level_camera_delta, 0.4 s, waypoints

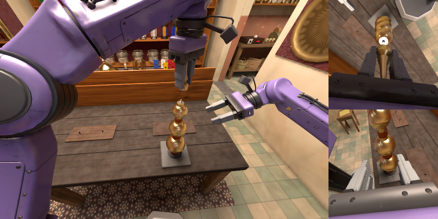R 189 302 312, -87 50 -2, -2 0 100, 57. L 60 162 316, 0 100 0, -71 0 -71, 29. Base. Head 4 41. Camera 622, 0 66 75, 100 0 0

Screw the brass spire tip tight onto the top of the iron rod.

R500500500 L500536500500500500490 B500500500 E499500
